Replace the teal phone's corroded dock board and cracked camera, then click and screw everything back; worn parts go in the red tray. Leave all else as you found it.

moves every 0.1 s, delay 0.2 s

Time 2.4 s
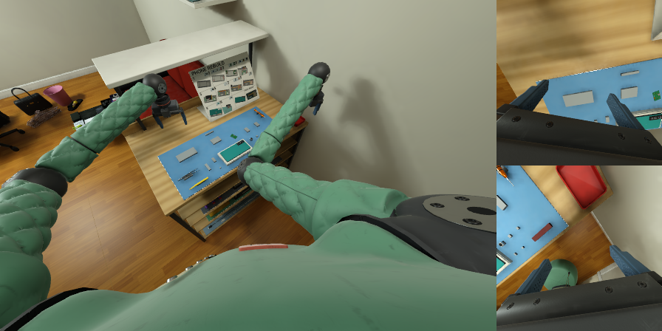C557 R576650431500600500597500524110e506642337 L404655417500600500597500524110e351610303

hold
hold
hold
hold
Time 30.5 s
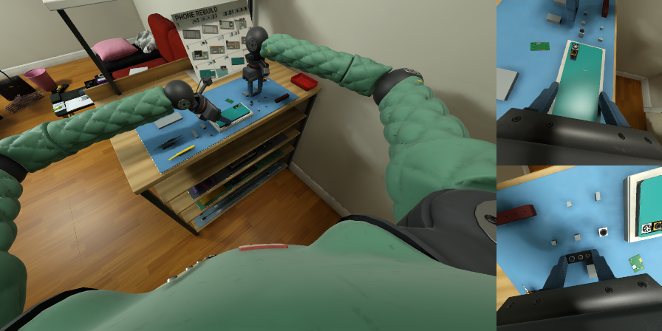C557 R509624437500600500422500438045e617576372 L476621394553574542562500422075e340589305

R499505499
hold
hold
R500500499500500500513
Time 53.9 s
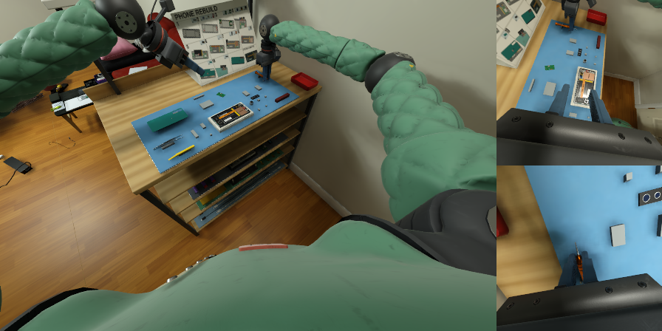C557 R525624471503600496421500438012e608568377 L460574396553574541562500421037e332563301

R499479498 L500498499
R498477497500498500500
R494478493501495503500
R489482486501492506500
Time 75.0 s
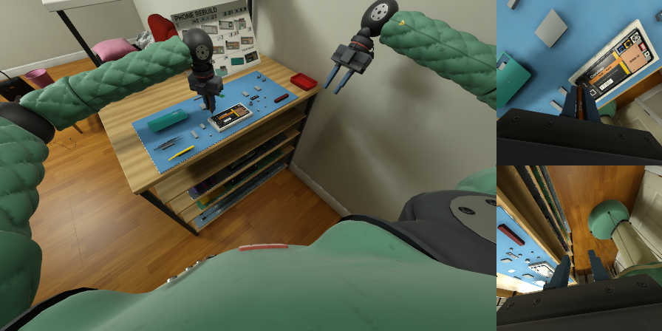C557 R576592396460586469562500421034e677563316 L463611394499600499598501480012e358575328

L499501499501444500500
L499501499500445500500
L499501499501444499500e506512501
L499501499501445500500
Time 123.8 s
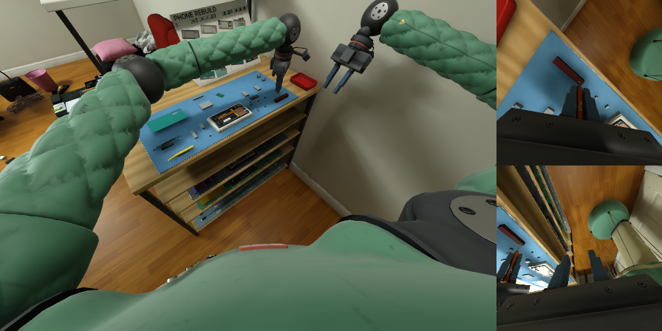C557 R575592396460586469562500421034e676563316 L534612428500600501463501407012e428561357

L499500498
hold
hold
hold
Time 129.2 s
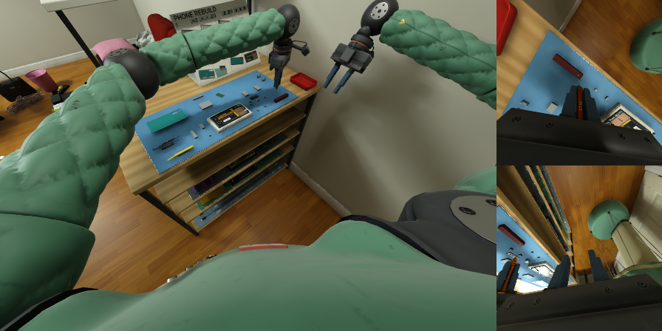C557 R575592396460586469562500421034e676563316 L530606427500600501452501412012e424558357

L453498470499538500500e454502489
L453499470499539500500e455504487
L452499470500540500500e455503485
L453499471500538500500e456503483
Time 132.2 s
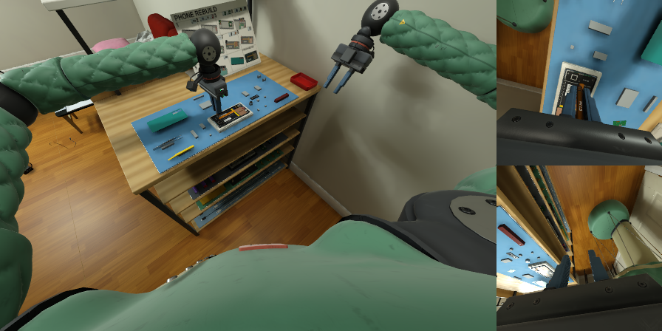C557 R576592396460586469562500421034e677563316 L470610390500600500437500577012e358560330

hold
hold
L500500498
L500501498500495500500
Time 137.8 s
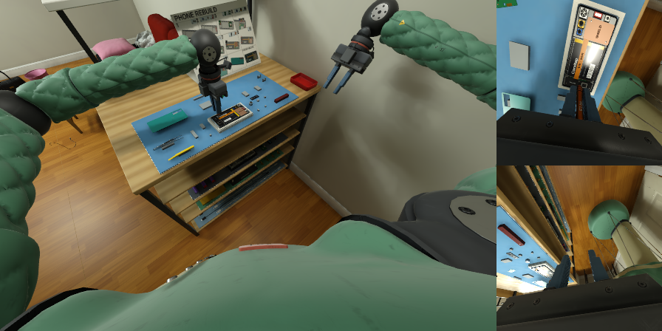C557 R576592396460586469562500421034e677563316 L470610390500600500555500417012e359568330

L500498499500556500500
L500498499500555500500e502497502
L500499499500556500500
L499499499500555499500
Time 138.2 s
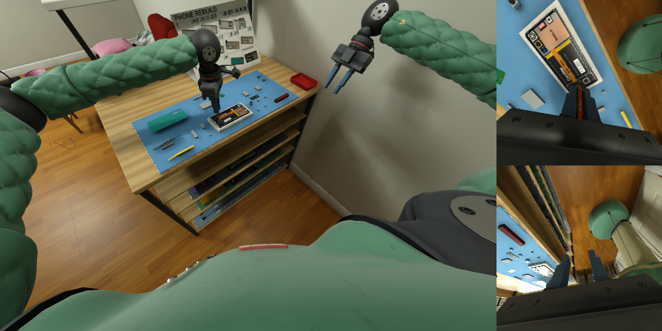C557 R576592396460586469562500421034e677563316 L470610390500600500476500403012e359565330

L499499499500556499500e502497502
L499498499500554500500
L500498499501554500500
L500498499500554500500
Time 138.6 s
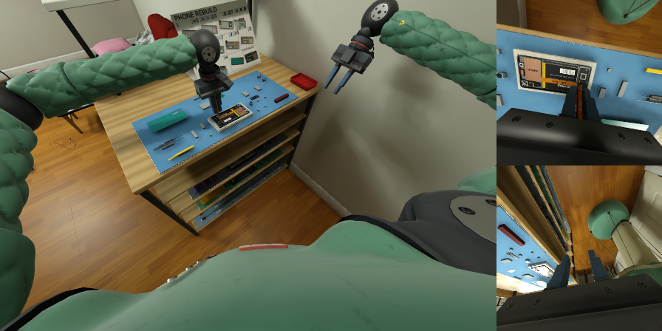C557 R576592396460586469562500421034e677563316 L470610390500600500412500452012e359563330

L499499499500555500500e502497502
L500499499500555500500
L500498498500556499500
L500498498500552499500
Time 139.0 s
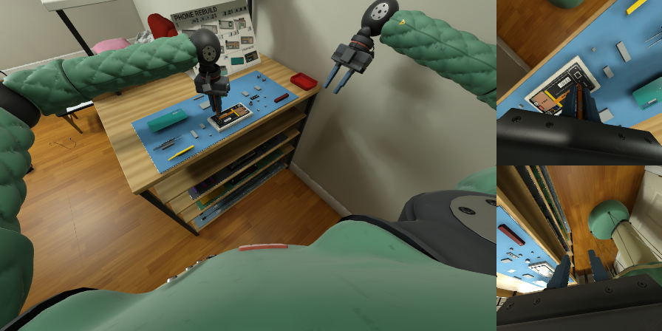C557 R576592396460586469562500421034e677563316 L470610390500600500405500531012e359562330

L499498498500536500500e502497502
L499499499500519500500
L500498499500507500500
L500499499500502500500
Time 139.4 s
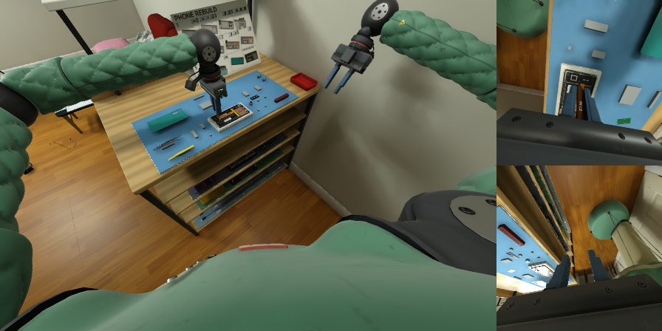C557 R576592396460586469562500421034e677563316 L470610390500600500442500581012e359560330

hold
hold
L499500498501499500500
L499502498501494500500
L499501499500476500500
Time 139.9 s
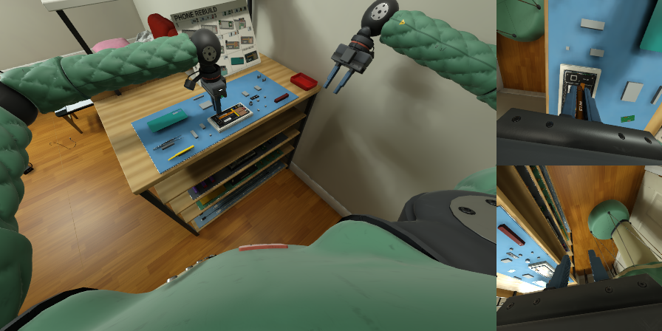C557 R576592396460586469562500421034e677563316 L470610390500600500445500584012e359560330

L499500500500456500500
L499500499500446500500
L499500499500445500500e503504502
L499500499500445500500
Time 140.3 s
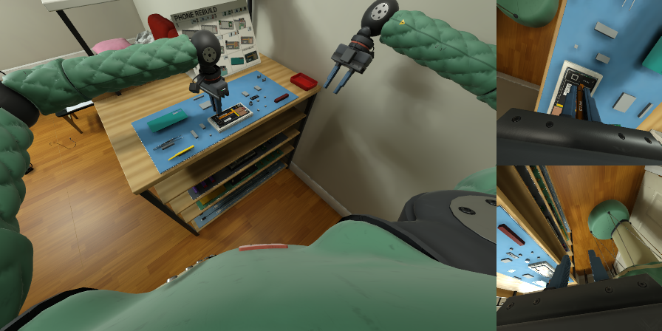C557 R576592396460586469562500421034e677563316 L470611390500600500420500559012e359561330

L499500499500444500500
L499500499500444500500
L499500499500444500500
L499500499500445500500e505504503
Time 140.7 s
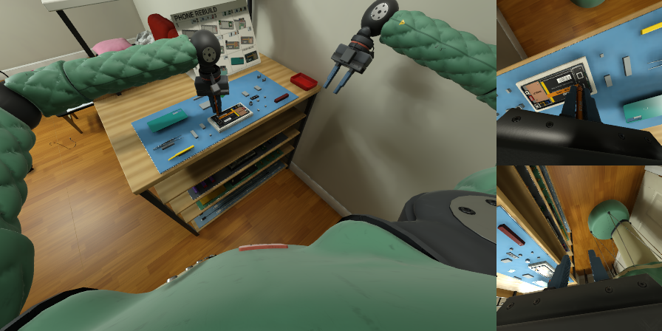C557 R576592396460586469562500421034e677563316 L470611390500600500402500481012e359563330

L499500499500445500500
L499500499500446501500
L499500498500444501500
L500500498501445500500
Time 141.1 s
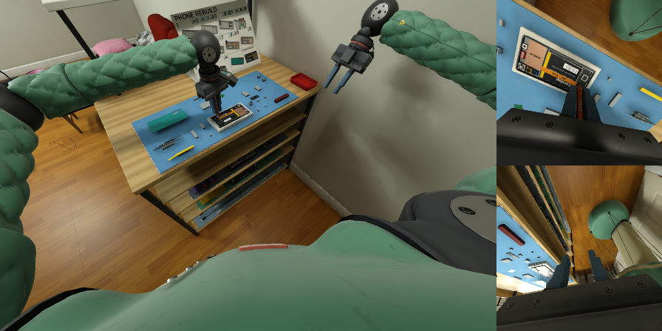C557 R576592396460586469562500421034e677563316 L469611390500600500447500415012e359564330

L500500498501445500500e504507502
L500500499500445500500
L500500499500444500500
L500500499500445499500e503508501
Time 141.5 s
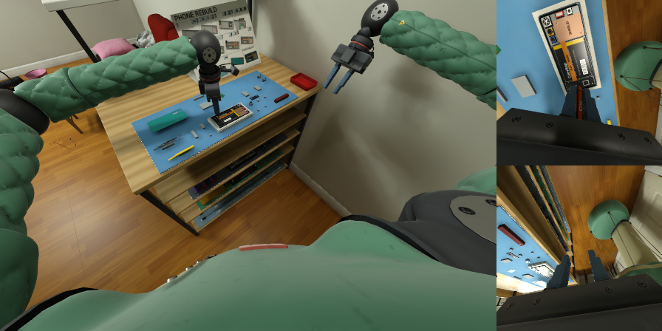C557 R576592396460586469562500421034e677563316 L470611390499600500527500404012e359567330

L500500499500445499500
L499500499500446500500
L500500499500445500500
L500500499500445500500e505509502
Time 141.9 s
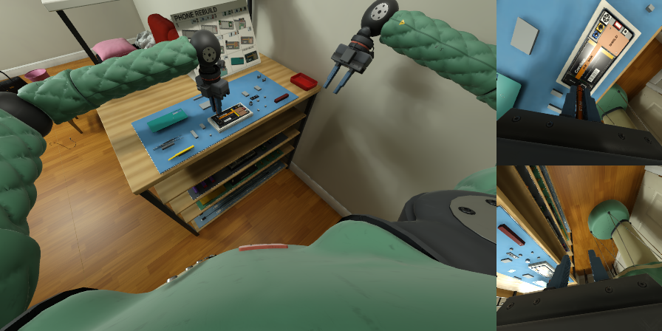C557 R576592396460586469562500421034e677563316 L470611390500600499589500455012e359569330

L500500499501445500500
L500500499501445500500
L499500499500446500500e504509501
L499500499500446500500
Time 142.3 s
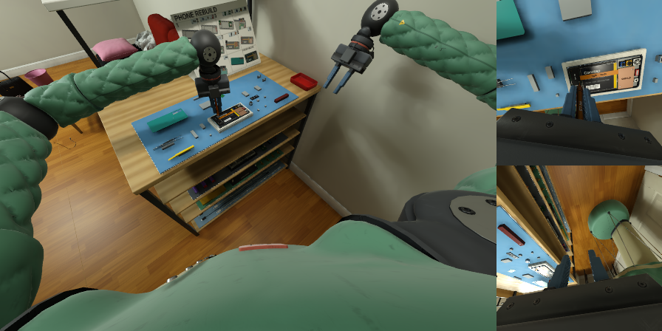C557 R576592396460586469562500421034e677563316 L470611390500600499593500536012e360573330

L499500499500446500500
L500500499500445500500e504511501
L500500499500447500500
L500500499501461500500
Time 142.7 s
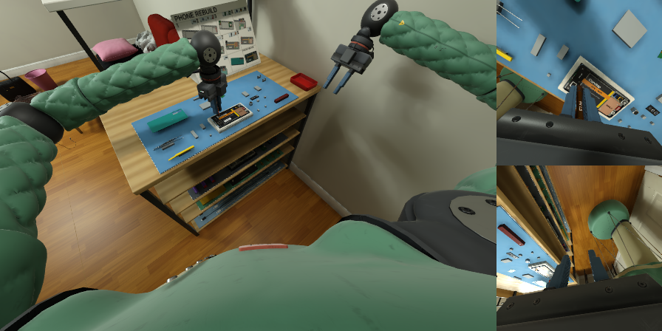C557 R576592396460586469562500421034e677563316 L470611390500600499538501593012e361576330

L499500499501477499500
L499500499500489499500
hold
hold
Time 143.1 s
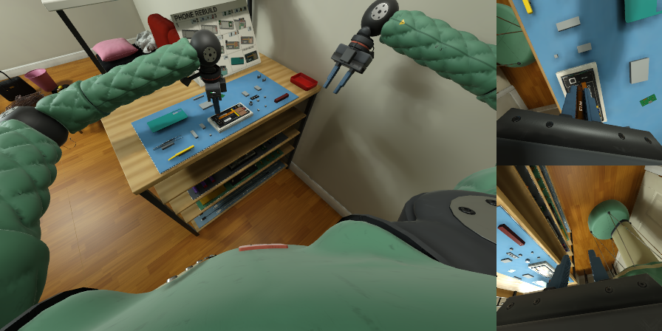C557 R576592396460586469562500421034e677563316 L470611390500600500480500598012e361579329

L500498499500504500500
L499497499500511500500
L499497498501529500500e500492502
L499497498501546500500
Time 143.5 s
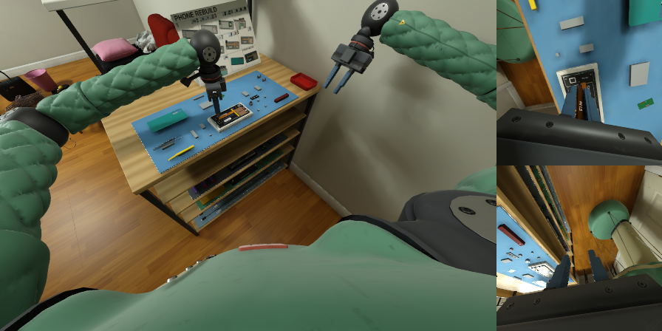C557 R576592396460586469562500421034e677563316 L470611390500600499478501598012e362579329

L499497498500554500500
L499498499500554499500
L499499499500554499500
L499499499500555500500e502492503
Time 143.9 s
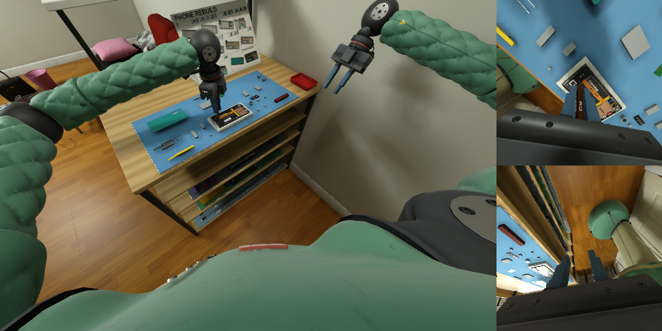C557 R576592396460586469562500421034e677563316 L470610390500600500537500593012e361575330

L499498499500555500500
L500497499500556500500
L500499498500555500500
L499499498500555500500e502493503
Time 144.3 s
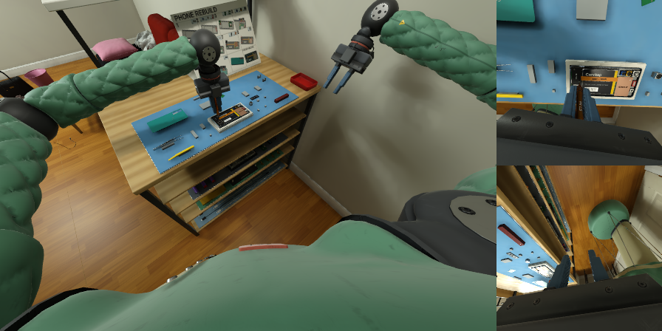C557 R576592396460586469562500421034e677563316 L470610390500600500593500536012e360572329

L498499499500556500500
L499498499500554499500
L500498499500555499500
L499498499501555500500e503494503
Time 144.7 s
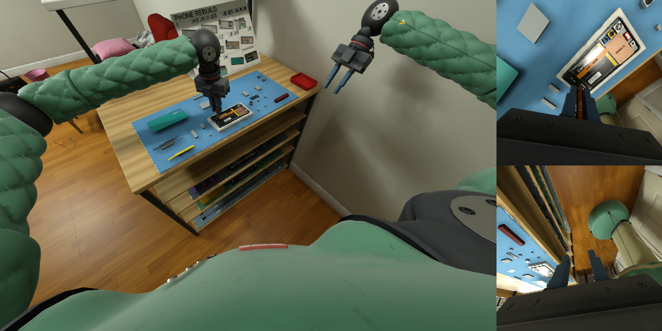C557 R576592396460586469562500421034e677563316 L469610390500600499590500456012e359569330

L499499499501555500500
L499499499500555500500
L500498499500555500500
L500498499500555500500e503496503
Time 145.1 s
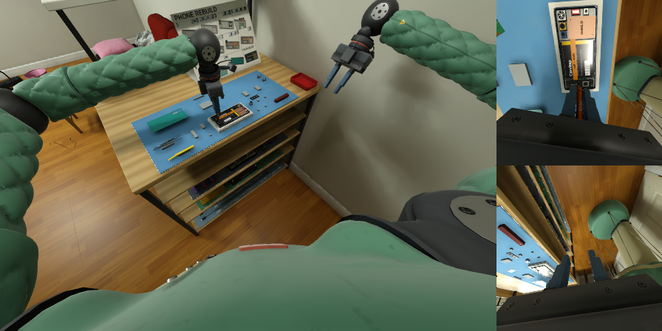C557 R576592396460586469562500421034e677563316 L469610390500600500528500404012e359567330

L499498499500555500500
L499498499500554499500
L500499499500555499500e502496502
L500499499500556500500
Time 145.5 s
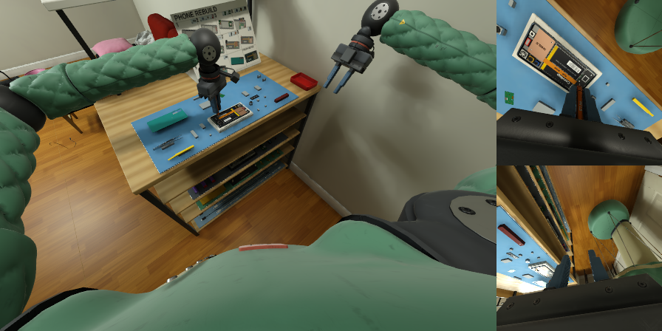C557 R576592396460586469562500421034e677563316 L469610390499600499448499414012e359564330

L500498499501555500500
L500498499501556499500
L499498499500554499500
L499499499500555500500e502497502
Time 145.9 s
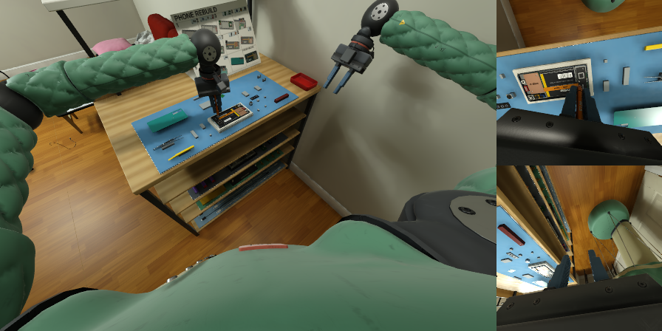C557 R576592396460586469562500421034e677563316 L470610390500600500402500481012e359563330

L499499499500556500500
L500498499500553500500
L500499498500536500500
L500498498500519499500
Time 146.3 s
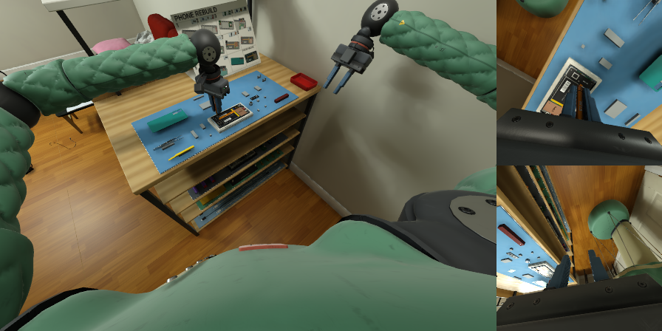C557 R576592396460586469562500421034e677563316 L470610390500600500419500559012e359561330

L499498499500507499500
L499499499
hold
hold
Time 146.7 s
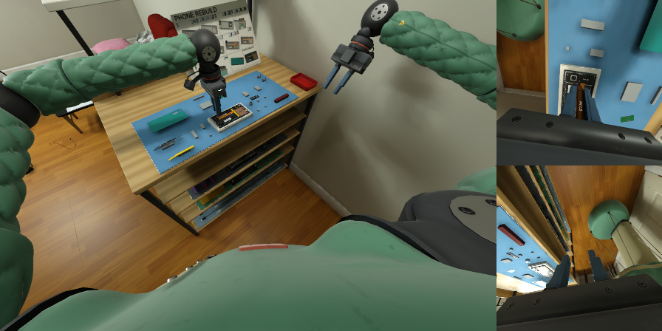C557 R576592396460586469562500421034e677563316 L470610390500600500445501583012e358561330

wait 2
L499500499500499500500
L500502499500494500500
L500501499500476500500e504502503
L500500499500456500500
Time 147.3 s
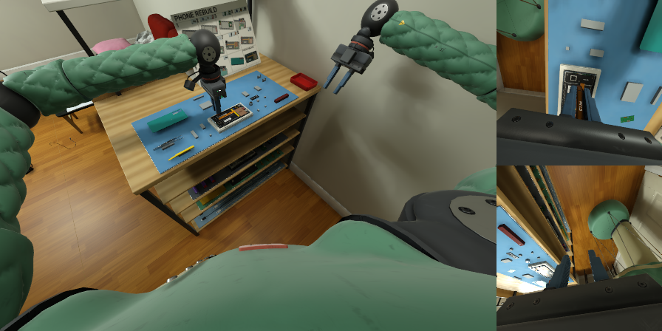C557 R576592396460586469562500421034e677563316 L470611390500600500444501583012e358562330

L499500499500447500500
L499500499500445500500
L499500499500444500500e504507502
L499500499500444501500
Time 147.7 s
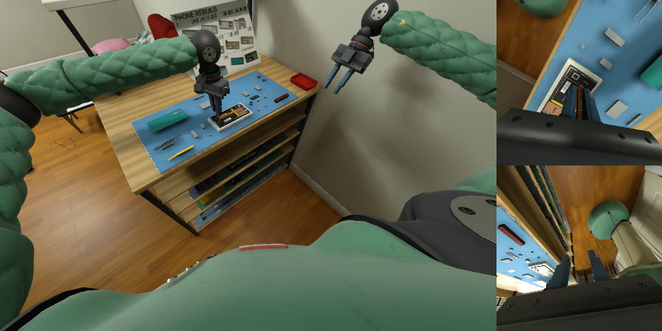C557 R576592396460586469562500421034e677563316 L470611390500600499409500543012e359562330

L499500499500444501500
L499500499501444500500e502506501
L499500499501444500500
L499500499500444500500
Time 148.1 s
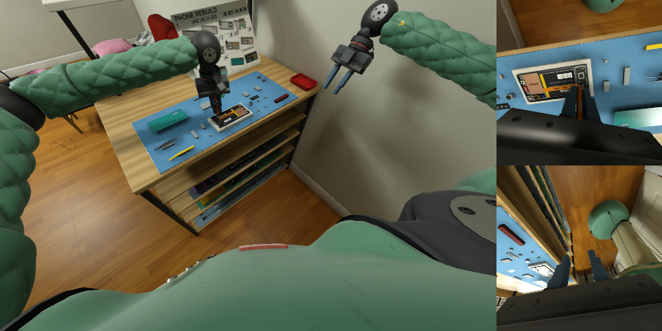C557 R576593396460586469562500421034e677563316 L470611390500600499408499461012e359565330

L500500498500444500500e505506503
L500500498500445500500
L500500498500444500500
L500500499500445500500
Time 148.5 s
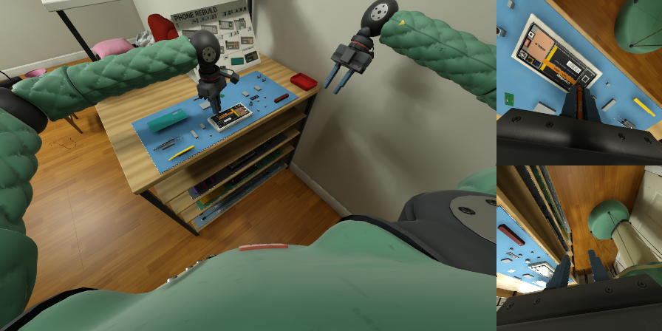C557 R576592396460586469562500421034e677563316 L470611390500600500466500406012e359566330

L500500499500445500500e504507502
L500500499500444500500
L500500499500444500500
L500500499500445500500
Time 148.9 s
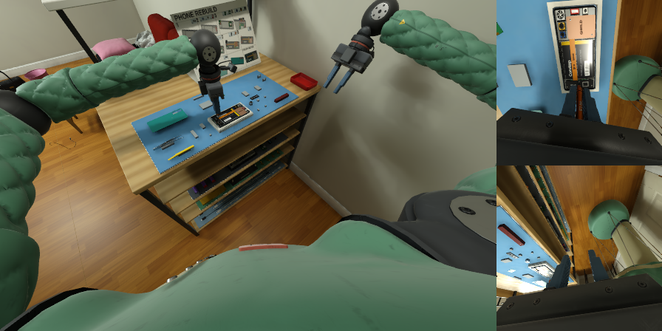C557 R576592396460586469562500421034e677563316 L470610390500600499546500411012e359568330

L500500499500444499500e502509500
L500500499501444499500
L499500499501445500500
L500500499500445500500
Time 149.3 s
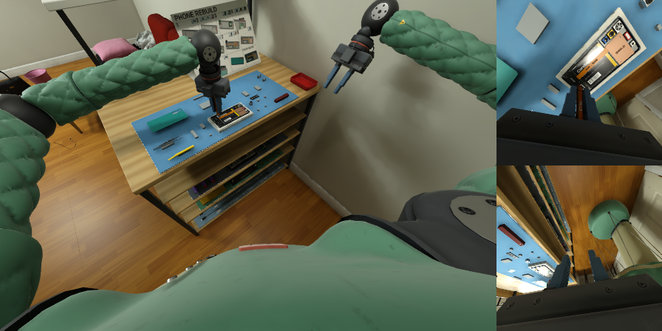C557 R576592396460586469562500421034e677563316 L470611390500600499597500475012e360571330

L500500499500445500500e504510501
L500500499500444500500
L499500499500444500500e504509501
L499500499500445500500
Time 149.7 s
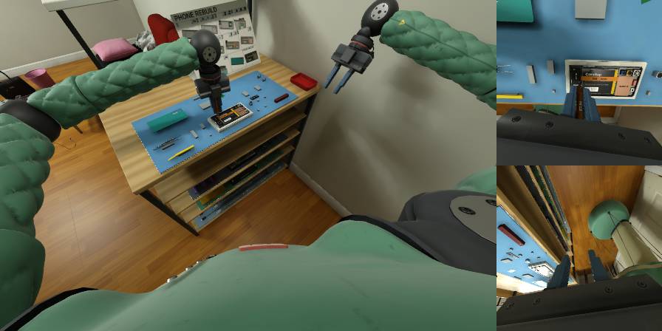C557 R576592396460586469562500421034e677563316 L470611390500600500584500554012e361574330

L499500499500444500500
L499500499500448500500e505511501
L499500499500460500500
L499500499501477500500
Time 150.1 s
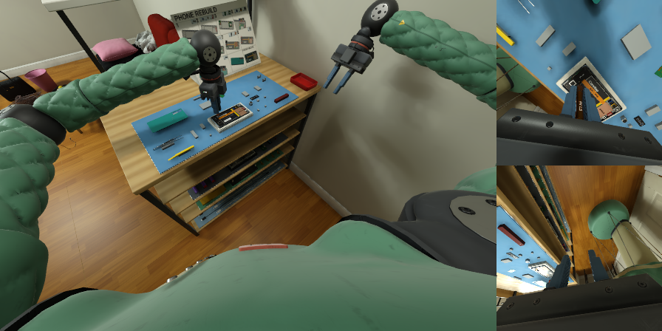C557 R576592396460586469562500421034e677563316 L470611390500600499517501598012e361578330

L500500499501489500500
hold
hold
L499500499
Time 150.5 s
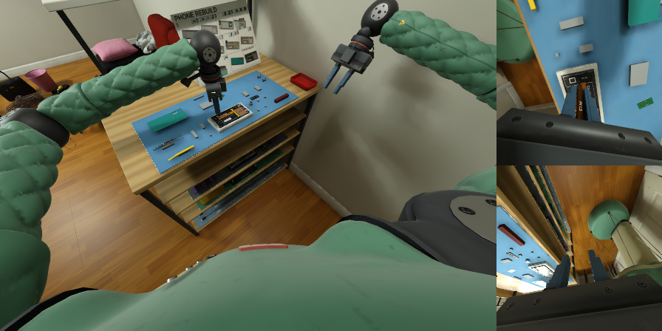C557 R576592396460586469562500421034e677563316 L470611390500600500476500597012e362579329

hold
L499499499500504500500
L499497499500511500500
L499497499500529500500
L499497498500546499500e500492502
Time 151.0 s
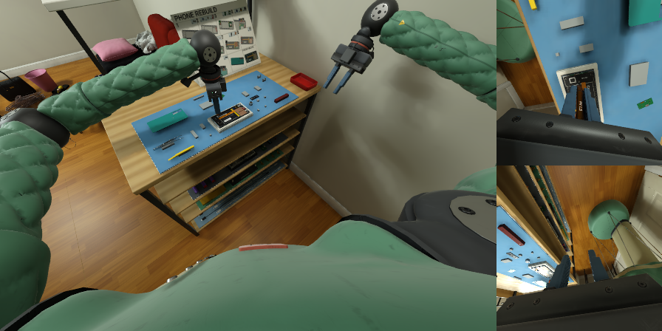C557 R576592396460586469562500421034e677563316 L470611390500600500478500598012e362579329

L499498498500554499500
L499498498500554500500
L499498499500556500500
L499498499500555500500e502493503
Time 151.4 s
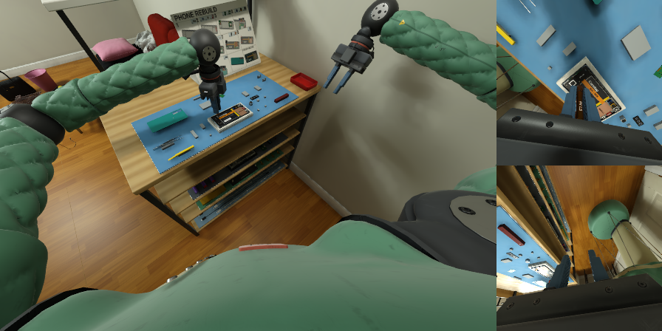C557 R576592396460586469562500421034e677563316 L470610390500600500536500593012e361576329

L499499499500556500500
L499498498500555499500
L499498499500554499500e501493502
L499498499500554500500
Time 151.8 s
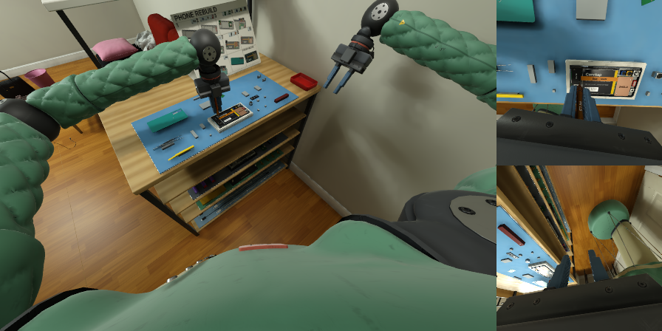C557 R576592396460586469562500421034e677563316 L470610390500600499593501536012e360573330

L499498499500555500500
L500499499500555500500
L499499499501555500500e503495503
L499498499501556500500
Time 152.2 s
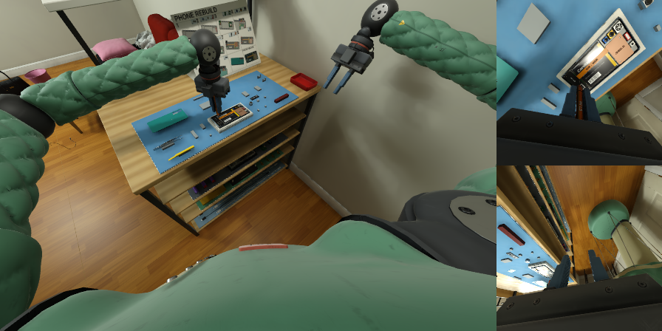C557 R576592396460586469562500421034e677563316 L470610390500600499590500456012e360570330

L499498499500554499500
L500499499500555500500e503496503
L499499499500555500500
L500498499500555500500
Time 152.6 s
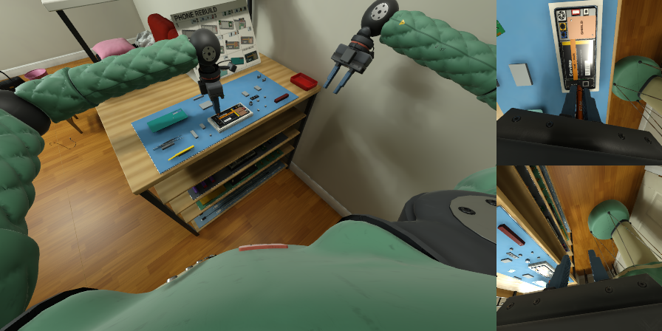C557 R576592396460586469562500421034e677563316 L469610390500600500528500404012e359568330

L500498499500555500500
L500498499500555500500e503495503
L499499499500556499500
L499499499500555499500
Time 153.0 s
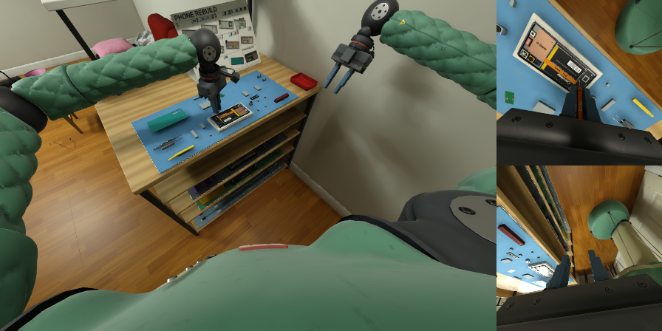C557 R576592396460586469562500421034e677563316 L470610390499600500449500414012e359565330

L499498499500556500500
L500498499501554500500e502496502
L500498499501554499500
L500498499500556500500
